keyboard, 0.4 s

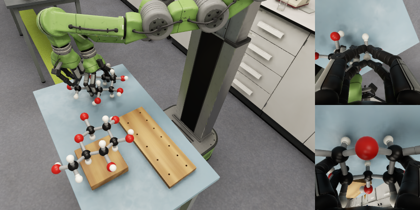R -184 674 722, 29 94 -16, 51 -1 86, 92, tips 16 -58 146, 18 50 145, -18 51 145, -18 -51 145. L -281 588 657, 0 99 12, -99 -2 15, 0, tips 18 5 147, 18 -8 146, -18 -6 146, -18 6 147. Base. Camera 716, 6 73 68, 100 -8 0

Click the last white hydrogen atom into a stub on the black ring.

R> r2 x15 index -1 0 0 middle -1 0 -1 ring -1 0 0 L> r3
